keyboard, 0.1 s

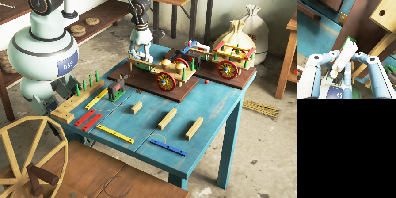R -33 775 1405, 2 100 9, -52 9 -85, 25, tips 0 -27 147, 13 12 144, -12 12 143. Base. Camera 849, 0 58 81, 100 1 0

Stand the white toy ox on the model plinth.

> x5 thumb 0 -6 2 index 7 4 2 middle -7 4 2
